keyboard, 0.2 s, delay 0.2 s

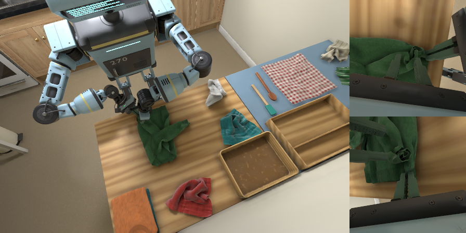R -270 880 496, 55 80 -23, -82 47 -32, 4. L -234 837 437, -31 95 -2, -23 -5 97, 30. Base. Camera 1704, -4 88 47, 100 5 0

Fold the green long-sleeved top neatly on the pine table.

R> z2 L> d16 r10 q5 l3 z4
